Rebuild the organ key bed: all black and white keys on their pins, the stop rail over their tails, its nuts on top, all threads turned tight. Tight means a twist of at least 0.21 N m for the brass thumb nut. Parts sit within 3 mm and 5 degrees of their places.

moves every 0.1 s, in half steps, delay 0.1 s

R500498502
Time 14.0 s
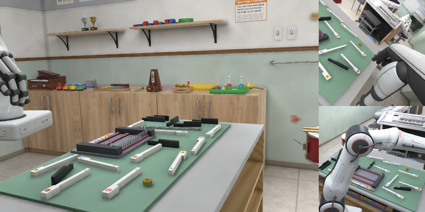C510 R388531458500600500598500482137t521485675i530648677m506649678r482650673l460647646e332444558

hold
Ri501500500m501500500r500485502l500497502
Ri503500500m502500500r501441491l502469509
Rm503500500r502416458l509424494
Ri503501500r503428424l511413455
Rr501466433l506444432
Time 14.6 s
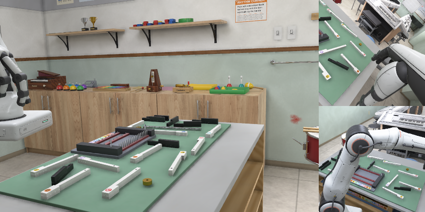C510 R388531458500600501598500482137t521485675i533648677m508649678r484575648l466590651e332445558

R499498502r501493464l502483451
Rr501500491l501500480
Ri500499500r501500497l501501493
R503500514500502500500t500506502i500494501m500494500l501501494
R512500530500506500500t500511502i500489501m500488500
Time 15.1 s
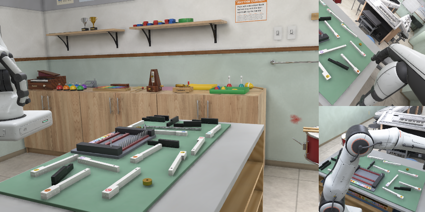C510 R388531458500600501598500481137t521484675i534645678m509649678r486557595l470554587e332445558

R519502551498510500500t500511501i500492499m500488500
R525510568498514500500t500511500i500496498m500488500
R531520581500518500500t500509499i500495498m500488500
R535530590500520500500t500511500i500490500m500488500
R536536594500520498500t500512500i500488500m500488500
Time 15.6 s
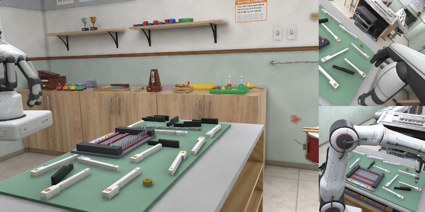C510 R394535475499600500595501469108t522502677i533632678m509630678r486557594l470555585e331440571

R536536594500520498500t500512500i500487500m500488500
R534532593500520500500t500511500i500488500m500488500
R532524587500518500500t500510500i500488500m500488500
R529514575500516500500t500510500i500488500m500488500
R523506556500512500500t500510500i500488500m500488500
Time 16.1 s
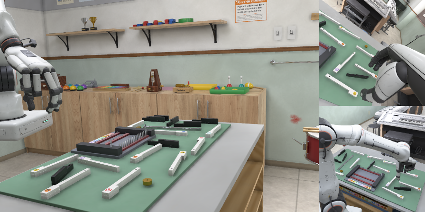C510 R404543499500600500587500451072t522519677i533612678m509611678r486557594l470555585e326436591

R513502536501508498500t500509500i500488500m500488500
R504500516t500509500i500489500m500495500
Rt500510500i500495500m500495500
Rt500499500i500499500m500499500
Rt500507498i500496499m500493498r500501498l500501498
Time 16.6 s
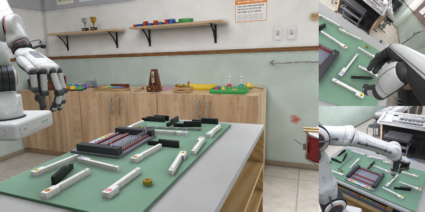C510 R406544505500600500585500447043t522533677i533597678m509598678r486557594l470555585e322436596

Rt500502500i500498500m500498500r500501500l500501500
Rt500505500
R500502500t500502501r500500501l501500501
R500512500t500507499i500496499m500497499r500500499l501500499e500514500
R500526500t501515496i499492498m500492497r500500496l501500496e500528500
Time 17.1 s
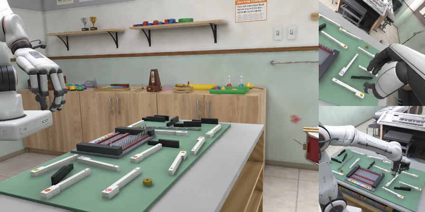C510 R406544505500600500585500447037t522537677i533595678m509595678r486557594l470556585e322436596

R500540502t499500500i500501500m500501500r500500501l500499500e500538500
R500548502r500500502e501540498
R500550500t499492502l500500502e501542498
R500546500e501542498
R498540500e500540500
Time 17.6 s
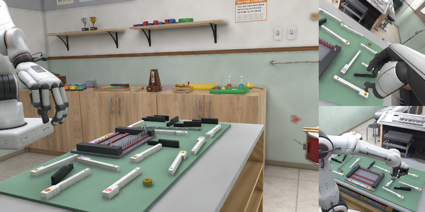C510 R406556505500600500585500447036t521538676i533595678m509595678r486557594l470555584e323446595

R498538500e498540500
R500536500e499542502
R500540500e498542500
R500538502e499542502
R499540502e499542502
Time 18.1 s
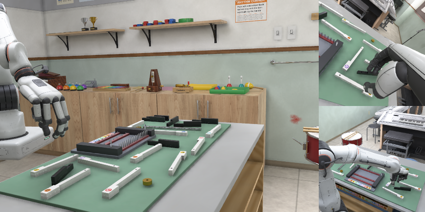C510 R406568505500600500585500447036t521538676i533595678m509595678r486557594l470556584e323457595

R500540500e500542500
R500538500e500542500
R500526500e497540505
R498512500e497524505
hold
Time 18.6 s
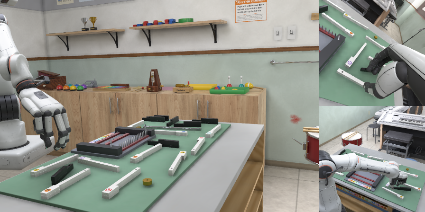C510 R406577505500600500585500447036t521538676i533595678m509595678r486557594l470556584e323469596

hold
hold
hold
R499516504
R498534507499498502500
R498552507
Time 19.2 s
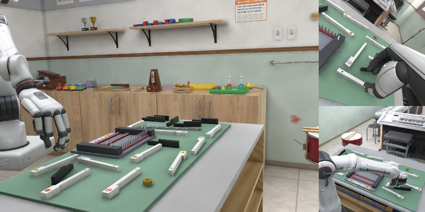C510 R406578505500600500585500447036t521538676i533595678m509595678r486557594l470556584e323469596

R499558504
R497552505
R499534502
R498516500
hold
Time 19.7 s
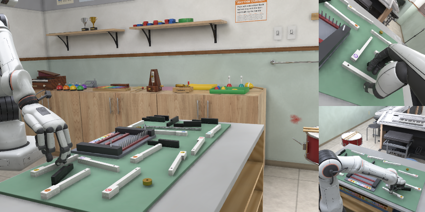C510 R406591507499600500585501448036t521538676i533595678m509595678r486557594l470556584e326469591

hold
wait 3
R500500500
R500504500
R500506500
R500506502
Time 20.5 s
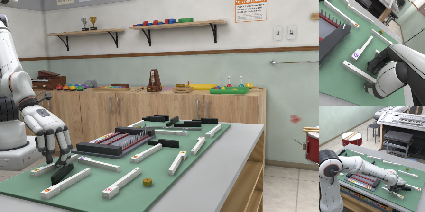C510 R406592507499600499585500448036t521538676i533595678m509595678r486557594l470556584e326469590

R500504502
R498506500
R498506500
R500506500
R500506500
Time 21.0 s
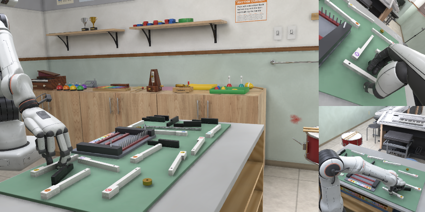C510 R406593507499600499585500448036t521538676i533595678m509595678r486557594l470556584e327469589

R500506500
R500500500
hold
hold
R499500502
Rt500499501
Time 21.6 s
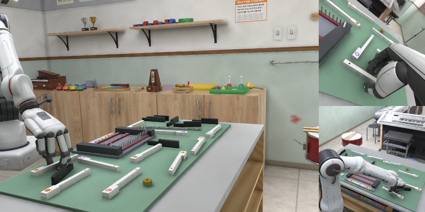C510 R406594506499600500585500448036t521538676i533595678m509595678r486557594l470556584e327470589

hold
Rt500502500i500497500m500497500
R500498500t500505500i500496500m500495500
R500496500i500496500
Rt500505500i500495500m500495500
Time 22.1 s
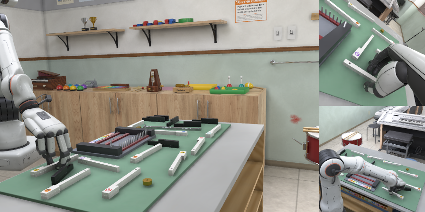C510 R406594507499600500585500448030t521541677i533592678m509592678r486557594l470556584e327469589

Rt500504500i500496500m500495500
Rt500504500i500495500
Rt500504500i500495500m500495500
Rt500504500i500495500m500495500
Rt500504500i500495500
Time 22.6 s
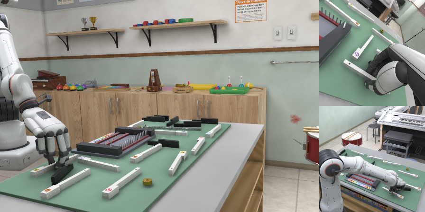C510 R406593507499600500585500448016t521548677i534585678m509585678r486557594l470556584e327469589

Rt500504500i500495500m500495500
Rt500505500i500495500m500495500
Rt500501500i500499500m501500500
Rt501509497i499497498m500498498r500500498l501500499
Rt501517494i498494497m500494496r500500496l501500496
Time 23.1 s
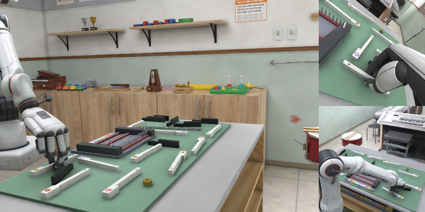C510 R406593507499600499585500448011t521550677i534581679m509582678r486557594l470556584e327469589

Rt502521492i498491496m499491495r500500496
Rt502518494r500500496l501501496
Rt502518494i498490497m499490496r500500496l501501496
Rr500500496
Rr500501496l500501497
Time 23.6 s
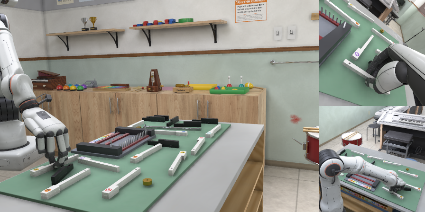C510 R406593507499600500585500448008t522552676i533581678m509581677r486557588l470557578e327469589

R499496502r500501496l500501497
R499482502
R503468505501502498500m500491496r499501496l500501497
R514460513501510498500
R525456525500516500500
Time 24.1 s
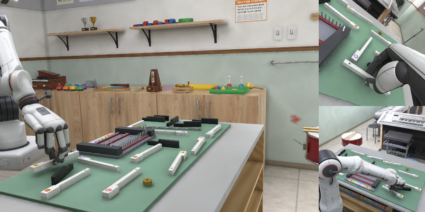C510 R406589507500600500584500446008t522552676i533581678m509581678r486558582l469558574e326469591

R528464530500518500500t501518494r500502498l500501499
R528478528500518500500
R528490528500520500500
R528492530500520500500
R528490530500518500500
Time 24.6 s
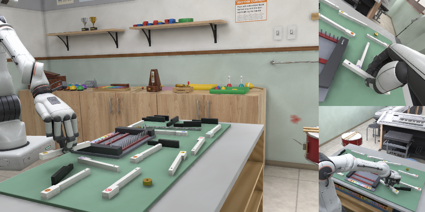C510 R414583515500600500574500432008t522552676i533581678m509581678r486560580l469560572e321469597

R528490530500518500500
R531492533502522500500
R532494535501524498500
R532496537500524498500
R533496539500524500500
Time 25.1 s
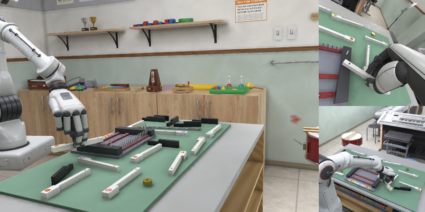C510 R422580524501600500559499419008t522552676i533581678m509581678r486560580l469560572e320469597

R542496553500532500500
R557494572500542500500
R565494587500550500500
R565496593500552500500
R562498598502552501500
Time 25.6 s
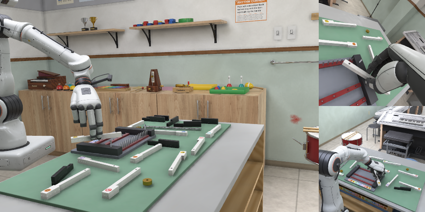C510 R436579542501600498525497403008t522552676i533581678m509581678r486560580l469560572e329469593

R560500596502552501500
R556500599502552501500
R553502602502552501500
R544502594504546501500
R534506578504538501500
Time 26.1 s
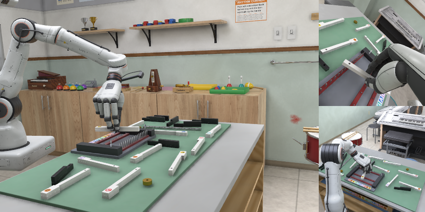C510 R452578568500600496476496403008t522552676i533581678m509581678r486560580l469560572e356475596

R523506558504528501500
R514510538504518501500
R506508517504508501500
hold
hold
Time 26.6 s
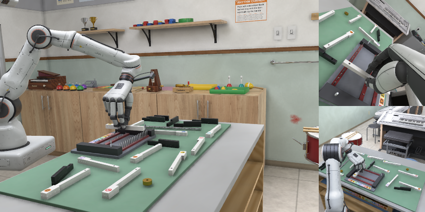C510 R457580580499600496458496409008t522552676i533581678m509581678r486560580l469560572e370482601

hold
R498498499502500500500
hold
hold
R499502496
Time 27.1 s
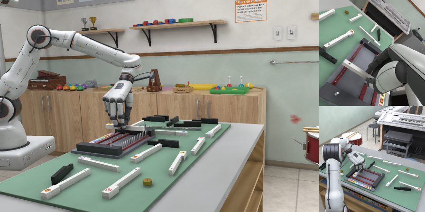C510 R457580580499600497458497409008t522552676i533581678m509581678r486560580l469560572e370482600

R499504494
R499504494
R499504496498500500500
R500506498
R498508500
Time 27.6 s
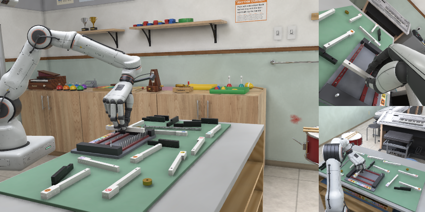C510 R457582579499600497458496409008t522552676i533581678m509581678r486560580l469560572e370483600

R498508500
R498508499
R498508499
R496510499
R496510499
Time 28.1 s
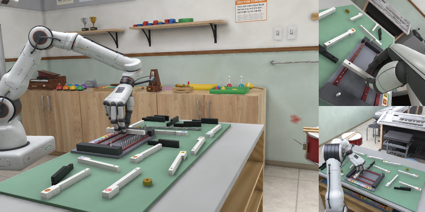C510 R457584579499600497458496409008t522552676i533581678m509581678r486560580l469560572e371483600

R498508499
R498508499
R498508500
R498508500
R498508499
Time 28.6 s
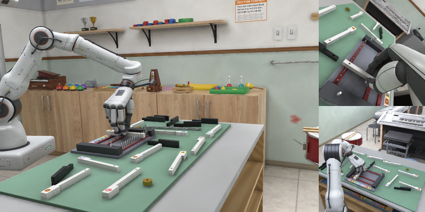C510 R457587579499600497458496409008t522552676i533581678m509581678r486560580l469560572e372484601

R498508499
R498504499
R498498499
hold
hold
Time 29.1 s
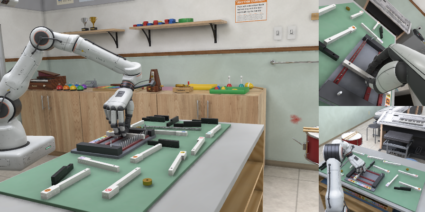C510 R457588579499600497458496409008t522552676i533581678m509581678r486560580l469560572e373484601

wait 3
Rt501513496i500494498m499493497r500501499
Rt500504499i500498499m500498499r500501500
Rt500499500i500501500m500501500r500499500
Rt500499500i499502500m500502500r500499500
Rt500498500i499502500m500502500
Rt500498500i500502500m500502500
Rt500497500i500503500m500503500
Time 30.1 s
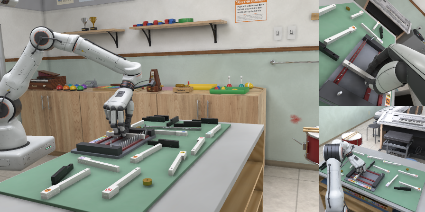C510 R457588579499600497458496409013t521549677i533583678m509583678r486560580l469560572e373484601

Rr500500502l500499502
Rm500502500r500499502l500500504
Ri501501500r500498508l501497507
hold
R498492500r500499506
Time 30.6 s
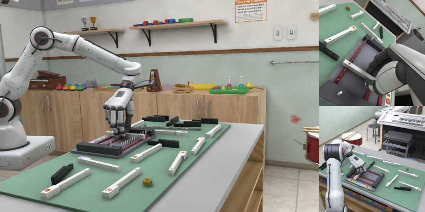C510 R457588579499600497458496409018t521547677i533586678m509586678r486558585l469557578e373484601

R498484500l501500502
R500474500r500500502l501500502
R498470499r500500503l500500502
R498482499t500499500l500500502
R498494499r499500503l500500502
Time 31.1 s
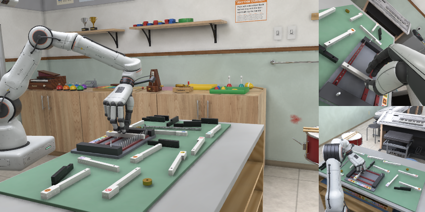C510 R457583579499600497458497409018t521547677i534586678m509586678r486557591l469556582e371483600

hold
Rr500500502l501499502
hold
hold
R496498499
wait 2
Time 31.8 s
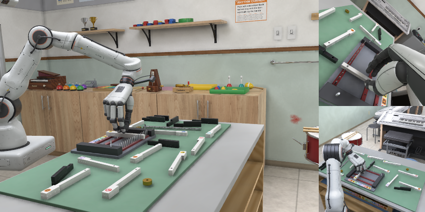C510 R457583579499600497458496409019t521546677i534586678m509586678r486557594l470555585e371483600

R497494497i500501500m500501500
R495482489t500494500i500506500m500507500
R492472477500502500500t500492500i500508500m500509500
R488472452500504500500i500507500
R483478426502504500500t500496500
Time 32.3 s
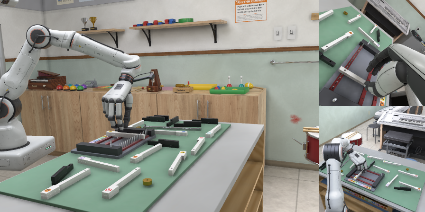C510 R456579576499600497457496410032t521540677i534593678m509593678r486557594l470555585e369482599

R477484403502506500500
R475486393502508500500
R474490389500508500500
R474492389500508498500
R474492389500508498500
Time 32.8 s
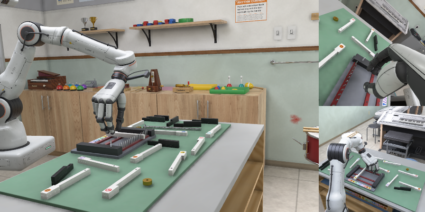C510 R450576549499600499452499412036t521538676i534595678m509595678r486557594l470555585e365479591

R474492389498508499500
R474494389498508500500
R474496391500508500500
R476498397500508498500
R478500406498506499500
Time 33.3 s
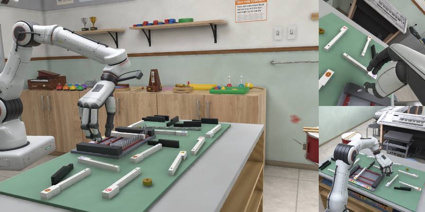C510 R444575519500600501445501416036t521538677i534595678m509595678r486557594l470555585e364480582

R482510430498504499500
R489516455
R495510479498502500500
hold
hold
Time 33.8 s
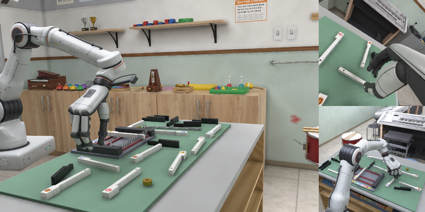C510 R441578505500600501443501418036t521538677i534595678m509595678r486557594l470555585e365482575

hold
hold
hold
R499498502
hold
hold
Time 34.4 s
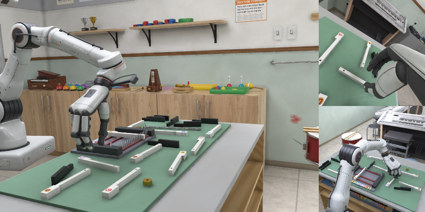C510 R441578505500600500443500418036t521538677i534595678m509595678r486557594l470555585e365482575

hold
R498522500t500506500i500495500m500495500
R500546500498500499500
R500562500i500495500m500495500
R500560500t500504500i500495500m500495500
R498546500t500504500i500495500m500495500
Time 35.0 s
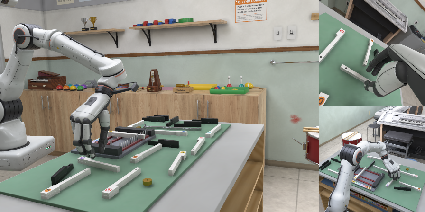C510 R441586505500600500443500418026t521543677i534590678m509591678r486557594l470555585e368483575

R498526500i500495500m500495500
R496510501t500504500i500494500m500495500
Rt500504500i500494500m500495500
Rt500504500i500494500m500495500
Rt500504500i500494500m500495500
